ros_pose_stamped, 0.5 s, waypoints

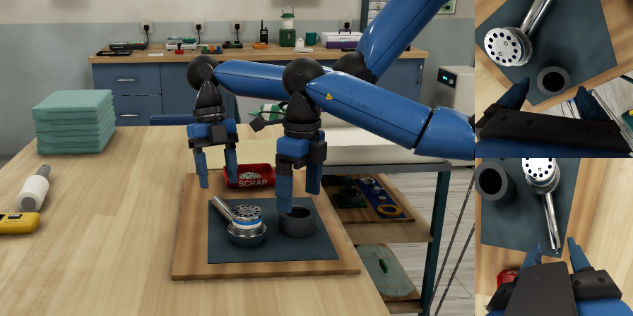R 601 -192 79, -7 30 -95, 98 21 -1, 54. L 465 -66 86, 0 0 -100, -76 -66 0, 92. Base. Camera 734 749 473, -17 -92 -34, -98 18 -1
right_pose: {position: {x: 0.6008, y: -0.1920, z: 0.0787}, orientation: {x: -0.621, y: -0.768, z: -0.096, w: 0.123}}
right_gripper: {position: 0.0537}
left_pose: {position: {x: 0.4655, y: -0.0657, z: 0.0857}, orientation: {x: -0.910, y: 0.415, z: -0.001, w: 0.001}}
left_gripper: {position: 0.0921}
base: {forward: 0.0000, left: 0.0000, turn_left: 0.000}

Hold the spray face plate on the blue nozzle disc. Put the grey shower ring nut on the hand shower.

right_pose: {position: {x: 0.5988, y: -0.1826, z: 0.0483}, orientation: {x: -0.621, y: -0.769, z: -0.098, w: 0.120}}
left_pose: {position: {x: 0.4662, y: -0.0660, z: 0.0520}, orientation: {x: -0.910, y: 0.415, z: -0.001, w: 0.001}}
left_gripper: {position: 0.0851}
base: {forward: 0.0001, left: 0.0001, turn_left: 0.000}
